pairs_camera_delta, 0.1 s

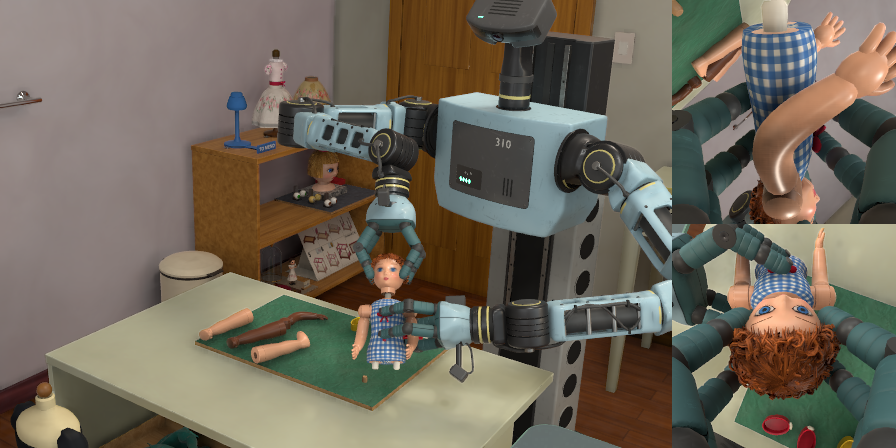R 90 85 1431, -5 96 -26, -98 1 22, 39, tips 18 -27 130, 19 28 130, -19 30 131, -19 -28 131. L 89 169 1391, -96 6 26, -26 -42 -87, 29, tips 19 23 130, 19 -22 131, -19 -20 130, -19 26 130. Base. Camera 733, 2 -95 -32

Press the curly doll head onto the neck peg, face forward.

R: position x=+0 y=+6 z=-2 rotation rx=-0.1 ry=+0.0 rz=+0.0 grip=-15 thumb thumb_x=-1 thumb_y=+23 thumb_z=-7 index index_x=+1 index_y=-42 index_z=-20 middle middle_x=+1 middle_y=-44 middle_z=-24 ring ring_x=+1 ring_y=+43 ring_z=-24 | L: position x=+0 y=+0 z=+0 grip=-15 thumb thumb_x=-1 thumb_y=-26 thumb_z=-11 index index_x=+3 index_y=+43 index_z=-28 middle middle_x=+3 middle_y=+41 middle_z=-27 ring ring_x=+3 ring_y=-41 ring_z=-22 | base forward=+0 left=+0 turn_left=+0.0
